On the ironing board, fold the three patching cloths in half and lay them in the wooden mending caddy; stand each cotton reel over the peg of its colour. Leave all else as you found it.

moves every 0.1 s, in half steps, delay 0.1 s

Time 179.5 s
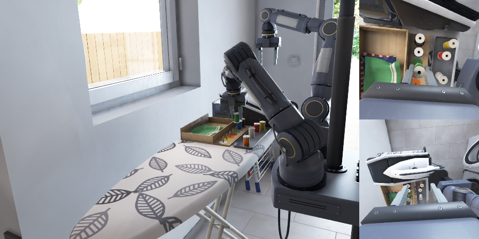C515 R616536645500600500586500450060e668500591 L571596614513597522586500449027e557517525

L501514502
hold
L501500497
hold
hold
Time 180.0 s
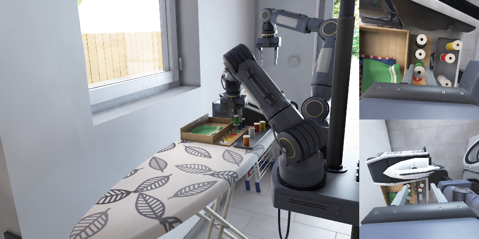C515 R616536645500600500586500450060e668500591 L571599615513597522586500449027e557519527

L500502496
L500508496
L500510496
L501512497
L499510498
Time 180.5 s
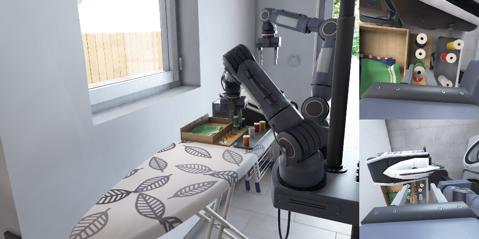C515 R616536645500600500586500449060e668500591 L571600615513597522586500449027e556519528

L499510498
L501510497
L501512497
L501510497
